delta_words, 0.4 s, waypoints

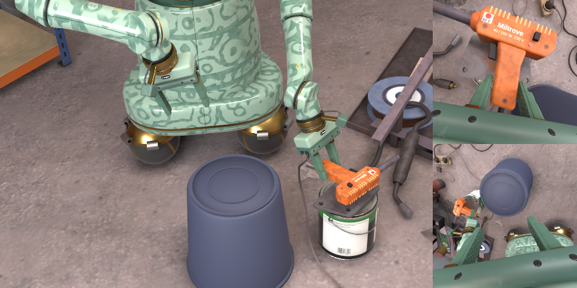R -138 903 1223, 26 96 13, -96 25 9, 76. L 181 1209 1327, 30 91 -29, -70 0 -72, 41. Camera 1443, -5 64 77, 100 8 0

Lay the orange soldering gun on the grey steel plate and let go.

R right 0 L left 2 down 13 away 3 tipaway 0 close 10
